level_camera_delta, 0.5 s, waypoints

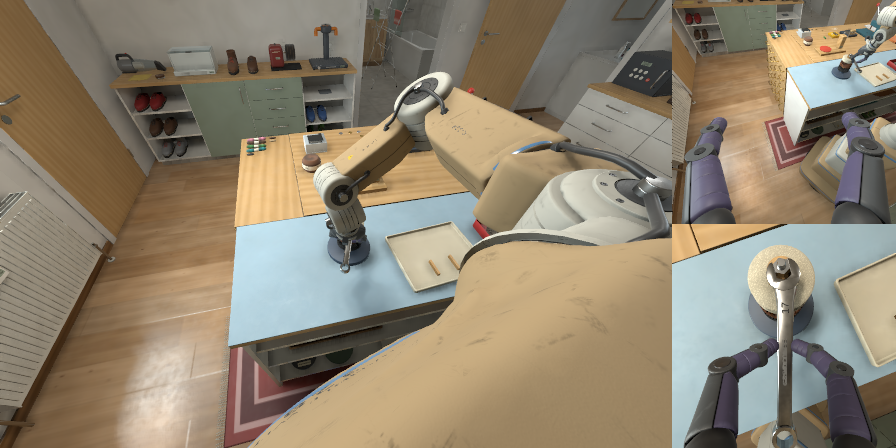R 42 565 457, 9 90 44, 98 -1 -18, 12, tips 0 -14 145, 0 15 147. L -545 238 -166, 12 51 85, 99 -8 -10, 126, tips 0 75 146, 0 -74 147. Base. Head -42 48. Camera 1584, 1 74 68, 100 -1 0

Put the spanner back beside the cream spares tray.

R488499503501512502488t500510496i500477489 L500500500500500500500 B500500500
